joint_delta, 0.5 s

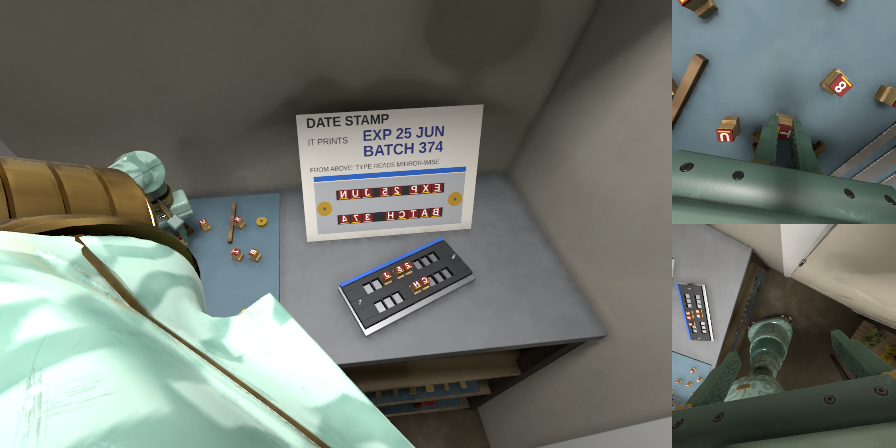R joints 145 40 -123 95 -90 112 -172, 428 -241 533, 2 0 -100, 0 -100 0, 110. L joints -37 47 34 79 85 -87 -110, 143 650 41, -1 0 -100, -98 22 1, 15. Torso joints 457. Base. Head 46 51. Camera 85 55 669, 44 45 -77, 72 -70 0

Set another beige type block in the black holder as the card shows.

R498500500502500498502500 L474535462697519430586485 T501 B500500500
